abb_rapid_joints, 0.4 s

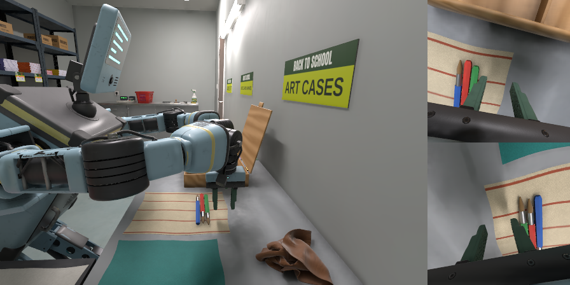R joints 137 29 -99 82 104 -82 -39, 601 -139 54, 1 11 -99, -100 -1 -1, 42. L joints 133 5 -94 65 98 -91 -30, 599 6 54, 0 0 -100, 100 1 0, 42. Torso joints 276. Base. Camera 524 -751 398, 7 97 -23, 100 -6 2
T_ROB_R: MoveAbsJ [136.6,28.6,-99.5,81.7,103.9,-82.3,-38.6], vmax, fine, tool0;
T_ROB_R: g_MoveTo 41.9;
T_ROB_L: MoveAbsJ [132.9,5.5,-93.9,64.8,98.3,-90.6,-30.5], vmax, fine, tool0;
T_ROB_L: g_MoveTo 41.8;
Set_torso [276.3];
Set_base [0.0,0.0,0.0];

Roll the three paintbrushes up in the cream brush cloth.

T_ROB_R: MoveAbsJ [135.8,28.4,-101.0,83.2,101.4,-82.3,-37.0], vmax, fine, tool0;
T_ROB_R: g_MoveTo 33.7;
T_ROB_L: MoveAbsJ [131.2,6.4,-94.4,66.6,97.1,-89.2,-29.7], vmax, fine, tool0;
T_ROB_L: g_MoveTo 34.3;
Set_base [0.1,0.1,0.0];
